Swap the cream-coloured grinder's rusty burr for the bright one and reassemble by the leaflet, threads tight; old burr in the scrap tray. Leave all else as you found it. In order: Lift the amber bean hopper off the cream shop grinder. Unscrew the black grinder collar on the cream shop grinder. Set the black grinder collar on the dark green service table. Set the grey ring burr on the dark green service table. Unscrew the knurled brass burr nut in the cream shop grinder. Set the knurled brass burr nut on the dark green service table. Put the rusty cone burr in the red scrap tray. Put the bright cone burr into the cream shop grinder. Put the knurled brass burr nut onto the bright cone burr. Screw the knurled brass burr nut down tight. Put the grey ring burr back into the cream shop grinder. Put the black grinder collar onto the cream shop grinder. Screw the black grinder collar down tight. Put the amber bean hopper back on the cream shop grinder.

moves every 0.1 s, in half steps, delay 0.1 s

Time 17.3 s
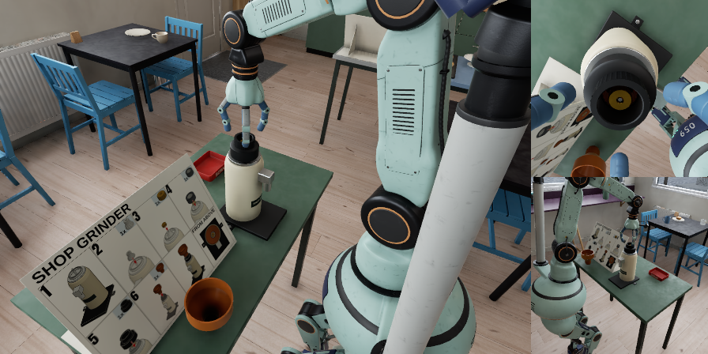C541 R491613424500600499589500454083t500451647i543525647m457525647e550518369

hold
hold
R500510500t500512500i490494500m510494500
R500518500502500499500
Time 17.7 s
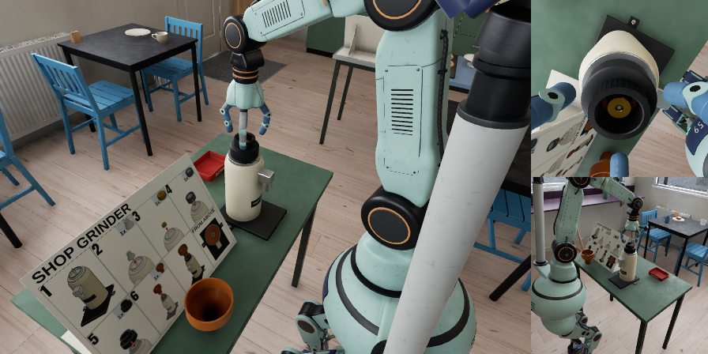C541 R491614424500600500585500447083t500451647i543525647m457525647e549518370

R498516501t500512500i490494500m511494500
R498510501t500508500i489494500m511494500
R500506500t500506500i495497500m505497500
Rt500505500i495497500m501499500
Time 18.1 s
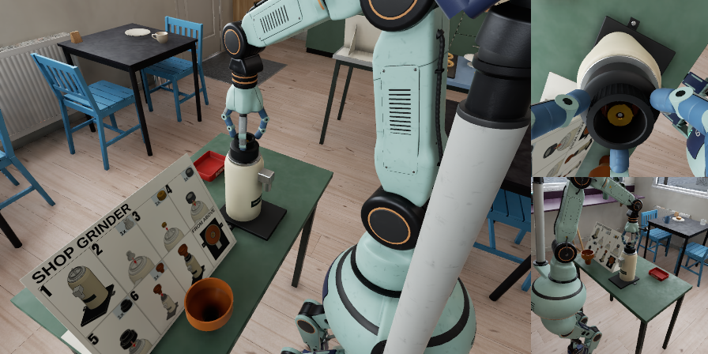C541 R491617424500600500585500447055t500465647i531518647m469518647e548518371

Rt500509497i489494496m512493496
Rt500524490i471483485m531482484
R500502500500492500500t500536481i458476471m543475470
R500500500500480500500
R500498500500458500500t500533483i460477473m541476472
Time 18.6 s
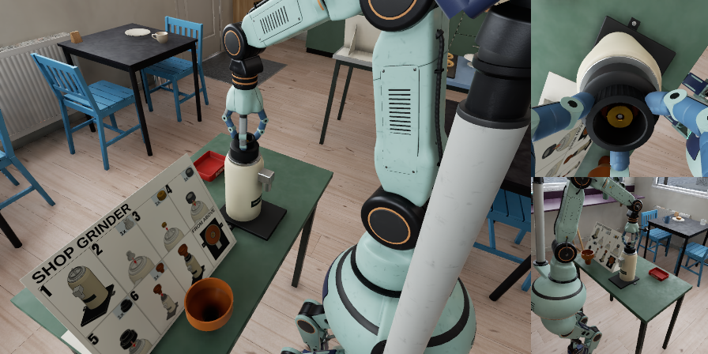C541 R491618424500600501586500449048t500469646i528516646m472517646e548518371

R502498499498432501500
R502498499498408501500
R502498499500392500500
R502498499500386500500
